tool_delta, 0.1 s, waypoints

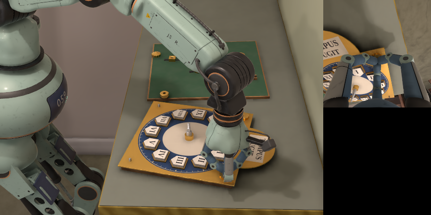R 101 753 810, 0 100 0, -88 0 -48, 0, tips 0 -8 130, 8 4 132, -6 3 130. Base. Camera 781, -3 57 82, 100 5 0

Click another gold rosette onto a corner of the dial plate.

R488491490500499502539t500482503i516509501m479512502 B499501500
